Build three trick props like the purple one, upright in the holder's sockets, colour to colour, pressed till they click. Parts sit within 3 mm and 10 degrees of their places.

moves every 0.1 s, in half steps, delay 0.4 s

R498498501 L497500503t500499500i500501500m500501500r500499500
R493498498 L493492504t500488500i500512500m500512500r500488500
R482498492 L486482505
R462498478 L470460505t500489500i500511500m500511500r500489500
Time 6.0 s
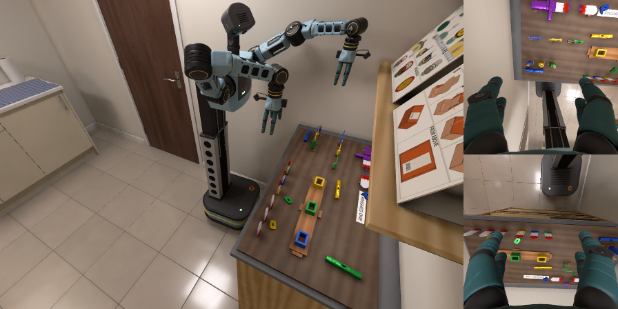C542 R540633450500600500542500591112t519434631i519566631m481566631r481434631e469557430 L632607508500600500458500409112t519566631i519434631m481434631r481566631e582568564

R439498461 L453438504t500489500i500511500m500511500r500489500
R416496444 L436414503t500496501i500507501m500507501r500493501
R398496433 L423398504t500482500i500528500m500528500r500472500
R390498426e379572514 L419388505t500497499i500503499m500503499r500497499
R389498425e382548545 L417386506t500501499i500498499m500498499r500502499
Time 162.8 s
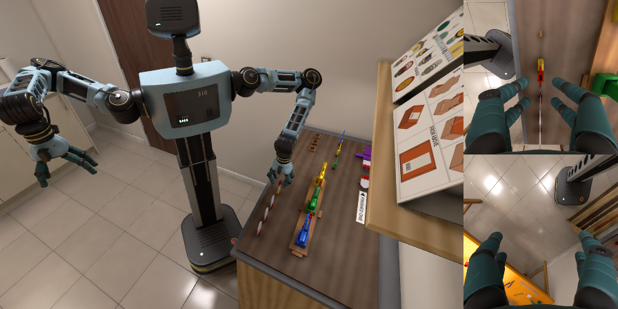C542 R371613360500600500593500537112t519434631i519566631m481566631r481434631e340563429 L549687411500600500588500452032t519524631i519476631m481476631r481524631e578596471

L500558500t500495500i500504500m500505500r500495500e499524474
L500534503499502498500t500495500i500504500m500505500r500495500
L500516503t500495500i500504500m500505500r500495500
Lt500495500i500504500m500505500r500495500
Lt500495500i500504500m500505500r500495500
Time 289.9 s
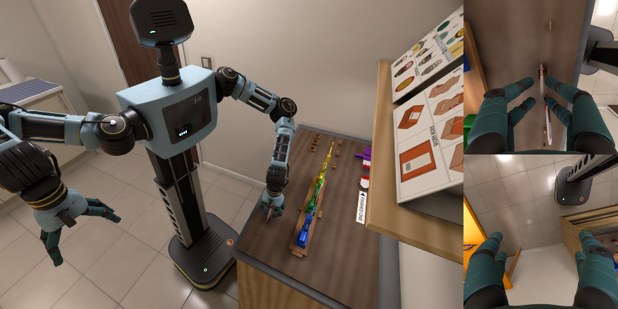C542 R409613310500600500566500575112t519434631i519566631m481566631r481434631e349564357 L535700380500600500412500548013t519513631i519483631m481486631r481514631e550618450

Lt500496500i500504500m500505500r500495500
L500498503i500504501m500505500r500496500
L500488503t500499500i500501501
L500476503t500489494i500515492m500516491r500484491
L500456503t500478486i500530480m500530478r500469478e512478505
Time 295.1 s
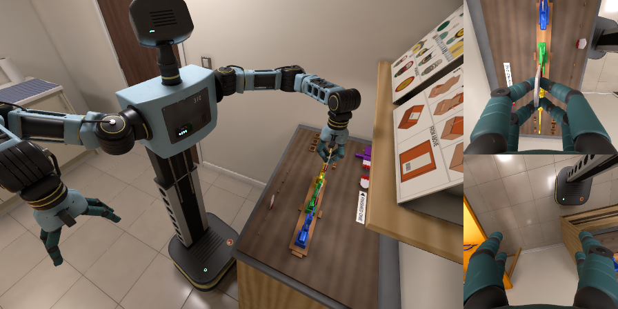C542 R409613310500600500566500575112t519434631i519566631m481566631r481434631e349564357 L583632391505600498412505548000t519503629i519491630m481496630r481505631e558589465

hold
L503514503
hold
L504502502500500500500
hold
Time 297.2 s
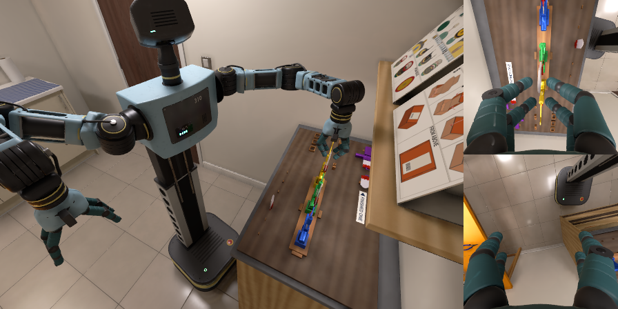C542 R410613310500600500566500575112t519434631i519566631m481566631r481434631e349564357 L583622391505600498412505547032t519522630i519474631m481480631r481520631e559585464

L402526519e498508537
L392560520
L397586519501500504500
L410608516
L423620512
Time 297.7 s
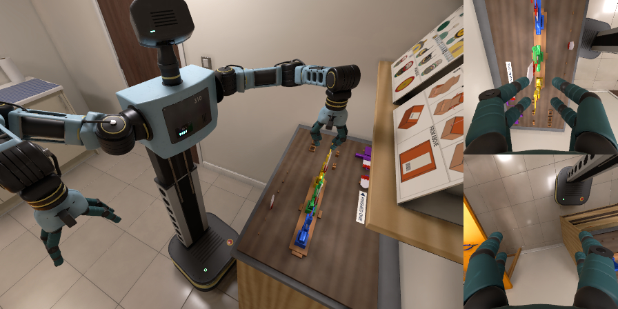C542 R410613310500600500566500575112t519434631i519566631m481566631r481434631e349564357 L573616393505600498412505548033t519524631i519475631m481476631r481525631e558584466

L431628510501500504500
L437630510501500504500
L441632512500500506500
L447632512
L453634510500500503500e493544498
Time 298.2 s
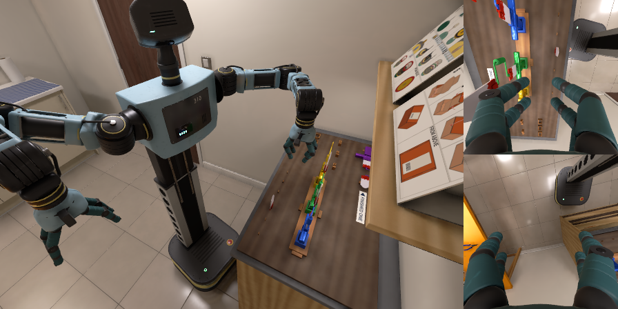C542 R410613310500600500566500576112t519434631i519566631m481566631r481434631e349564357 L555637395504600499412504548033t519524631i519475631m481476631r481525631e558591472

L460634509500500503500e492544491
L467628508e492540488
L476616506e491542489
L483590505
L491564505500500500500
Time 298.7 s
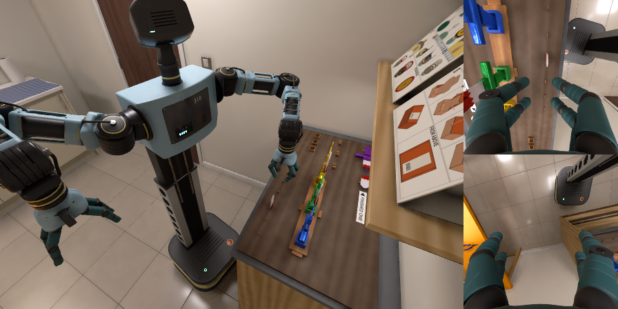C542 R409613310500600500566500575112t519434631i519566631m481566631r481434631e349564357 L544666397501600500412501547033t519524631i519475631m481476631r481525631e556601472

L495534504
L498516504
hold
L501500502
hold
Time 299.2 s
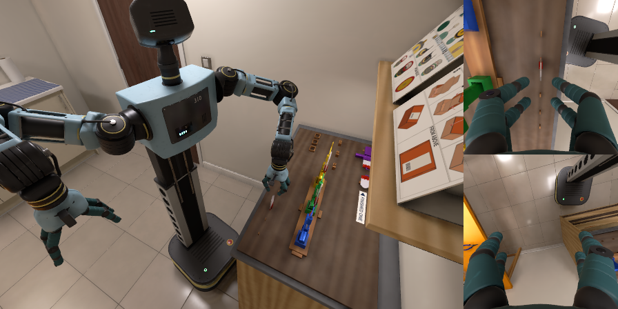C542 R409613310500600500566500575112t519434631i519566631m481566631r481434631e349564357 L541684398500600500412500547033t519524631i519475631m481476631r481525631e555608470

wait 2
L498518501t500495500i500505500m500505500r500495500
L500540500
L499562498i500505500m500505500r500495500
L499570498t500495500i500505500m500505500r500495500
L500564500497500500500t500495500i500505500m500505500r500495500
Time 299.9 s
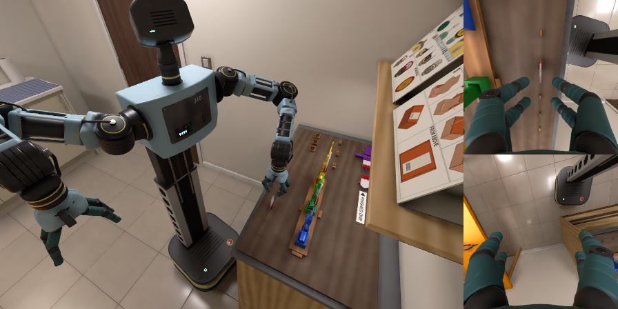C542 R409613310500600500566500575112t519434631i519566631m481566631r481434631e349563357 L541685398500600500412500547032t519524631i519476631m481476631r481524631e555608470

L497552503i500505500m500505500r500495500
L498532504t500495500i500505500m500505500r500495500
Lt500495500i500505500m500505500r500495500
Lt500495500i500505500m500505500r500495500
Lt500495500i500505500m500505500r500495500
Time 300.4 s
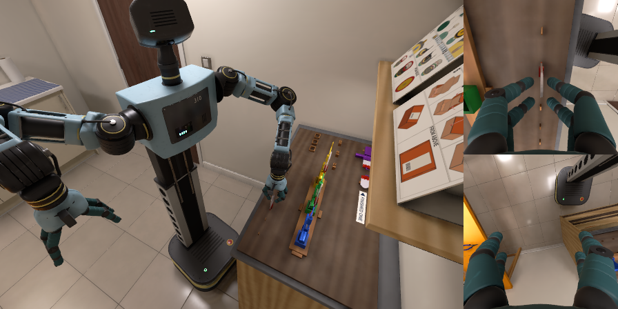C542 R410613310500600500566500575112t519434631i519566631m481566631r481434631e349563357 L541698397500600500412500547016t519516631i519483631m481484631r481516631e553614467

Lt500495500i500505500m500505500r500495500
Lt500495500i500505500m500505500r500495500
Lt500496500i500505500m500505500r500495500
L498496501t500495498i500508497m500508497r500493497
L498488501t500484491i500525485m500523485r500477486
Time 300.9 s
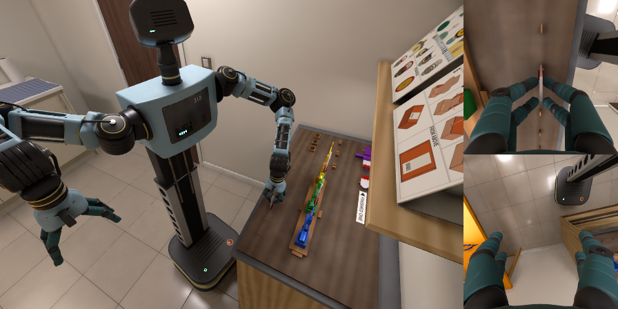C542 R409613310500600500566500575112t519434631i519566631m481566631r481434631e349564357 L541700397500600499412500547002t519509631i519490631m481491631r481510631e552615467

L498474501t500475482i500537471m500536471r500465472
L501454502t500473480i500540466m500538466r500462467
L505436503t500473481i500540466m500538467e512468511
L519414510
L536398516t500474482
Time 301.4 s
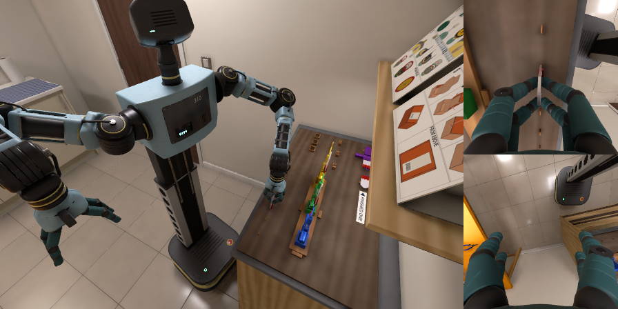C542 R409613310500600500566500575112t519434631i519566631m481566631r481434631e349564357 L541698397500600499412500547000t519505630i519493631m481496630r481505630e553614467

L555388526
L572388533
L584392541
L591398545
L595404550
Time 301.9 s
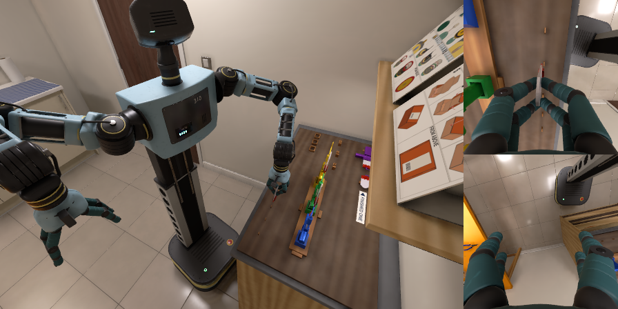C542 R409613310500600500566500575112t519434631i519566631m481566631r481434631e349564357 L546681399500600499412501547000t519505630i519493631m481496630r481505630e555606473

L594408553
L594410558
L594412561
L592412563
L593410560e495470518
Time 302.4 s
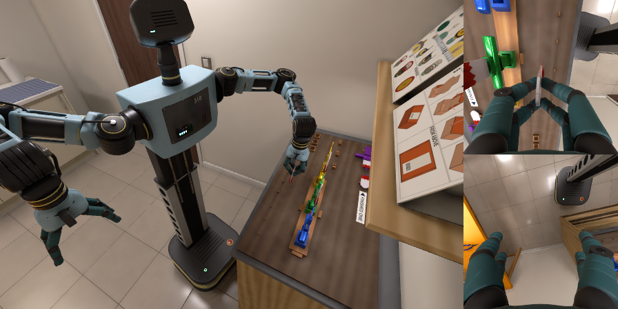C542 R410613310500600500566500575112t519434631i519566631m481566631r481434631e349564357 L564660408500600499412500547000t519505630i519493631m481496630r481505630e554596484

L593408557e500470506
L592408553
L585414548502500499500
L575426540
L557448532
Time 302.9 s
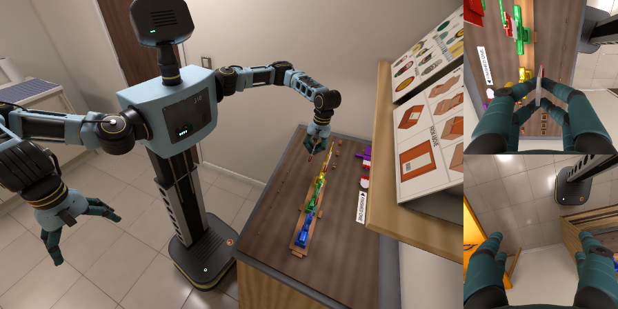C542 R410613310500600500566500575112t519434631i519566631m481566631r481434631e349563357 L584641420500600499412500547000t519505630i519493631m481496630r481505630e552590490

L541468522
hold
L508494506
L500498503502500499500
L498498501
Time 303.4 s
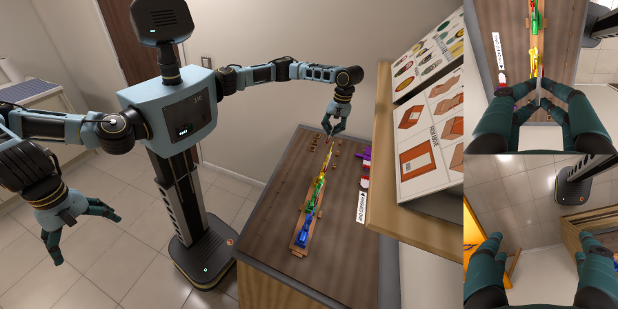C542 R410613310500600500566500575112t519434631i519566631m481566631r481434631e349563357 L599627428500600499412500547000t519505630i519493631m481496630r481505630e553587488

hold
hold
L500500500
L503500497500500497500
L506500498499500496500t500474483i500540465
L507500496498500494500
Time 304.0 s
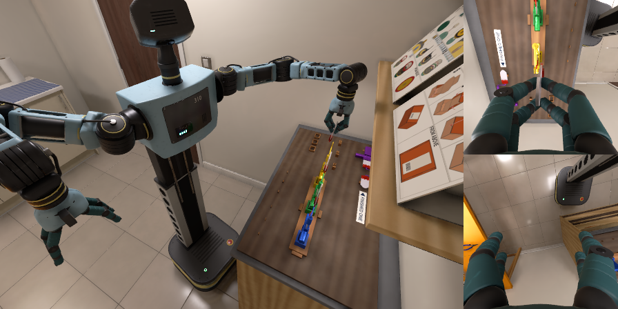C542 R410613310500600500566500575112t519434631i519566631m481566631r481434631e349563357 L601626428500600500412500548000t519505630i519493631m481496630r481505630e554587487

L507500496498502494500
L507502496498502494500
L506504498498500494500
L504506499496500495500
L502508499
L500510500
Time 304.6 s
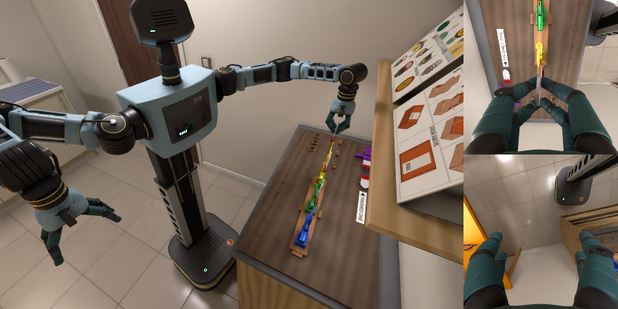C542 R410613310500600500566500576112t519434631i519566631m481566631r481434631e349563357 L603627428503600499412503548000t519505630i519493631m481496630r481505630e554587487

L498510501
L498510501
L498510501
L498512501
L498512501
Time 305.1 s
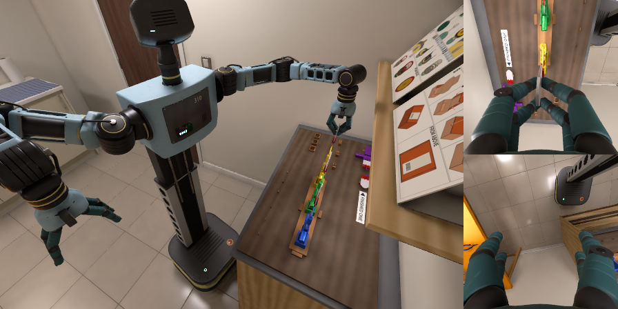C542 R410613310500600500566500575112t519434631i519566631m481566631r481434631e349563357 L604628427505600497412506548000t519505630i519493631m481496630r481505630e553587487

L498512501
L498512501
L500512503
L500512503
L500512503
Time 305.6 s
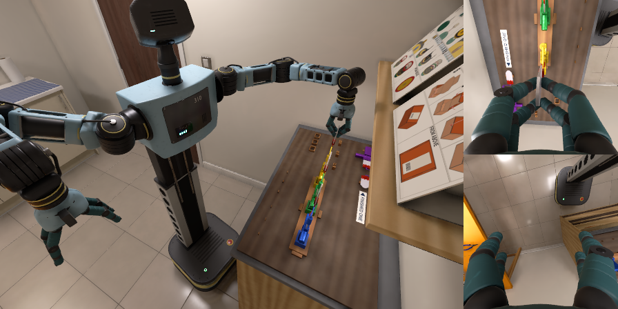C542 R410613310500600500566500575112t519434631i519566631m481566631r481434631e349563357 L604631427505600497412506548000t519505630i519493631m481496630r481505630e553588487

L498514501
L500516503502500499500
L500516503
L500516503
L500516503
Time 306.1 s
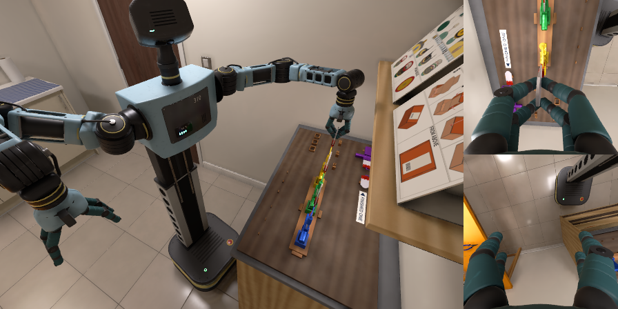C542 R409613310500600500566500576112t519434631i519566631m481566631r481434631e349563357 L603632427505600497412506548000t519505630i519493630m481496630r481505630e553588488

hold
hold
L504502502500500500500t500475484i500540465
hold
hold
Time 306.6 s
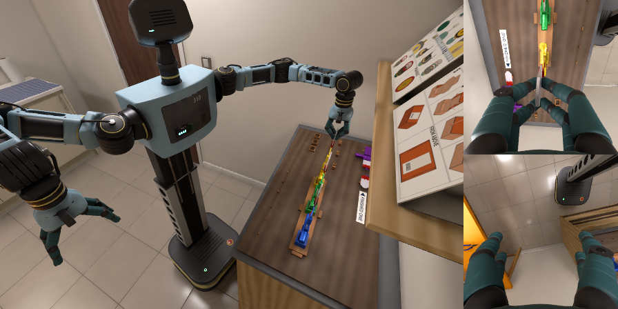C542 R409613310500600500566500575112t519434631i519566631m481566631r481434631e349563357 L603633427506600496413507548000t519505630i519493630m481496630r481505630e553589488

hold
hold
hold
L498502504503500500500t500481490i500531478m500529480r500471480
L500498503t500494497i500510495m500509495r500491495
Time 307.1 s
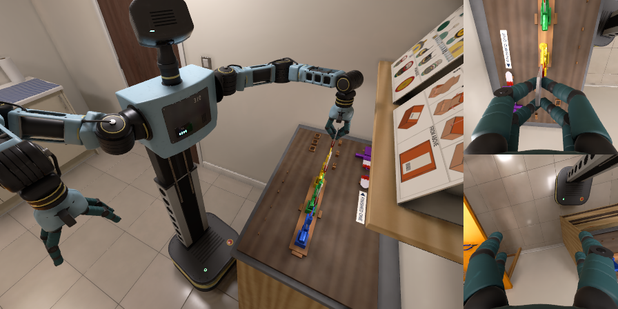C542 R410613310500600500566500575112t519434631i519566631m481566631r481434631e349563357 L604633427506600496413507548000t519505630i519493630m481496630r481505630e553588488

L500488503t500501500i500499500m500499500r500501500
L498472501t500503500i500497500m500497500r500503500
L498444501t500505500i500495500m500494500r500505500
L497418503t500520500i500482499m500482500r500517500
L494414502t500526501i500476500m500475501r500524501
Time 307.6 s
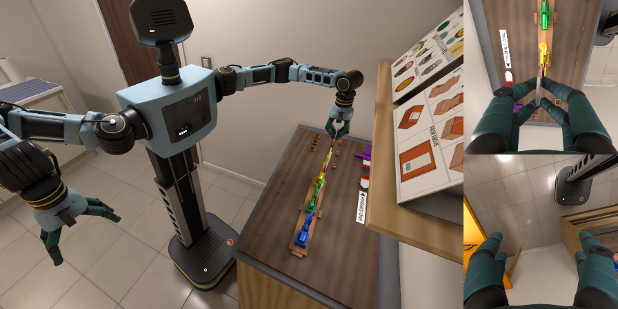C542 R409613310500600500566500575112t519434631i519566631m481566631r481434631e349563357 L604633427506600497413507548000t519506630i519492631m481495630r481506630e553588488

L491424505t500520500i500480500
L476442518t500510500i500489500m500487500
L458458537r500506500
L434472564
L415486585
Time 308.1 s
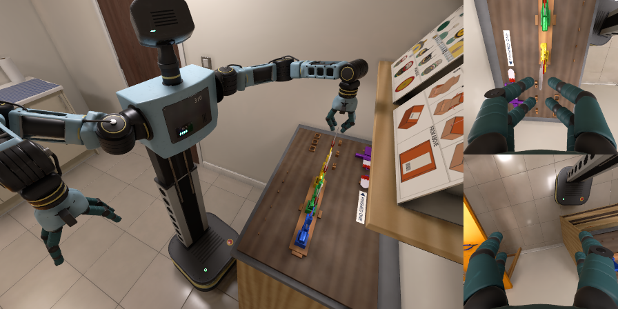C542 R410613310500600500566500575112t519434631i519566631m481566631r481434631e349563357 L603620427506600497413507548037t519528631i519474631m481476631r481524631e554585486

L410494598m500499500r500501500
L416500595
L436506575
L456512550
L477512525
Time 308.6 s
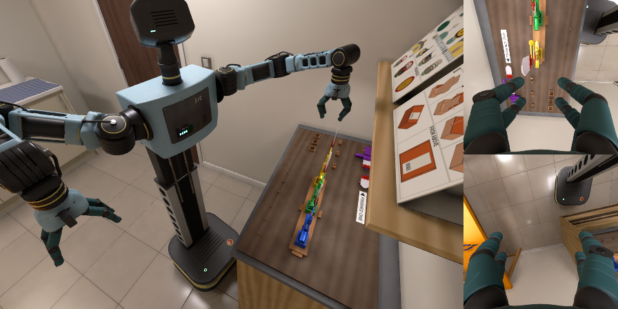C542 R410613310500600500566500575112t519434631i519566631m481566631r481434631e349563357 L593613437507600497413508548049t519533631i519467631m481468631r481532631e546585500

hold
hold
L498500501
hold
hold
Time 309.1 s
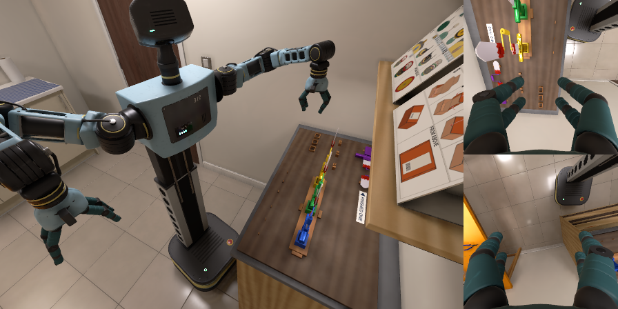C542 R409613310500600500566500575112t519434631i519566631m481566631r481434631e349563357 L582614450507600497413507548049t519533631i519467631m481467631r481533631e537584511

hold
hold
hold
hold
hold
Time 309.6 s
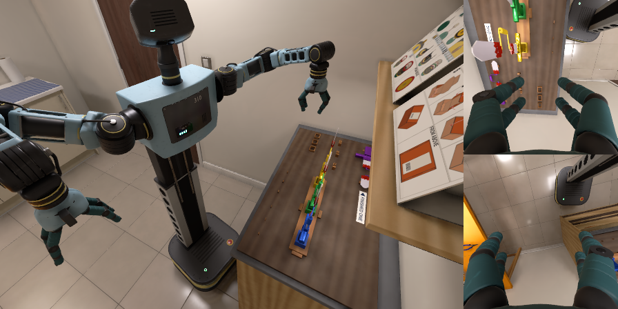C542 R410613310500600500566500576112t519434631i519566631m481566631r481434631e349563357 L582614450506600497413507548049t519533631i519467631m481467631r481533631e537584511

hold
hold
hold
hold
hold
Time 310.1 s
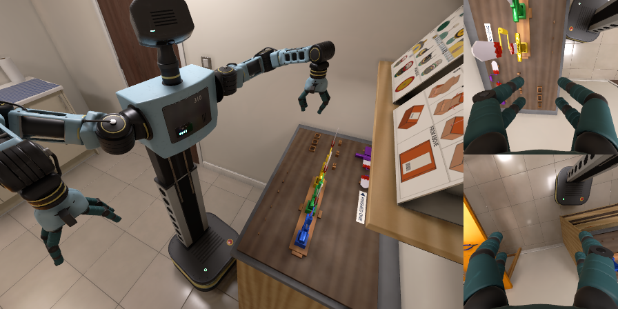C542 R410613310500600500566500575112t519434631i519566631m481566631r481434631e349563357 L582614450506600497413506548049t519533631i519467631m481467631r481533631e537584511

done
